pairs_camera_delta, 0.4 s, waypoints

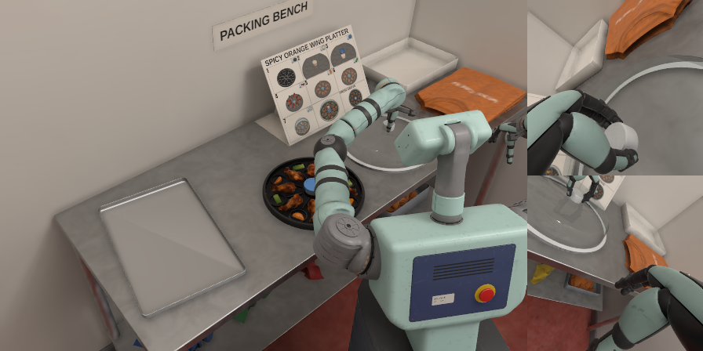R 686 -74 1406, 1 75 66, -15 -65 74, 81, tips 13 -10 103, 18 89 104, 3 90 105. L 421 -168 1618, 1 75 66, -35 62 -70, 33, tips 13 -17 104, 17 -61 105, 3 -63 105. Base. Camera 1024, -1 -75 -66

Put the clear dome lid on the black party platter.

R: position x=+0 y=+0 z=+0 rotation rx=+0.0 ry=+0.0 rz=-0.1 | L: position x=-3 y=-13 z=-14 grip=-15 thumb thumb_x=+1 thumb_y=-18 thumb_z=-4 index index_x=+0 index_y=+12 index_z=-3 middle middle_x=+1 middle_y=+8 middle_z=-1 | base forward=+0 left=+0 turn_left=+0.0
